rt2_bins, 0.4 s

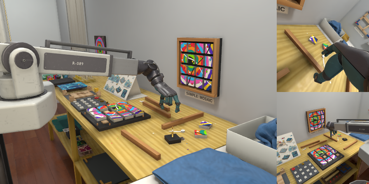R 668 173 890, 1 -3 -100, 58 -81 3, 72, tips 15 4 122, 23 91 122, 7 91 123, -8 32 78, -18 32 70. Base. Camera 271 -889 1289, 21 94 -26, 97 -23 -4

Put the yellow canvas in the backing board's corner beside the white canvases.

0 198 93 128 130 130 146 56 128 128 128 128 128 128 128 128 128 128 128 128 128 128 128 128 128 128
